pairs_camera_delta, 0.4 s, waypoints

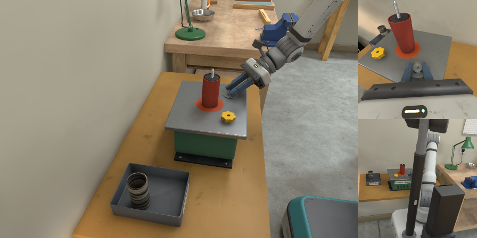R 180 -99 868, -80 58 18, -26 -60 76, 24. Camera 632, -1 -78 -62

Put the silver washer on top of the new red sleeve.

position x=+0 y=-11 z=-8 grip=-10
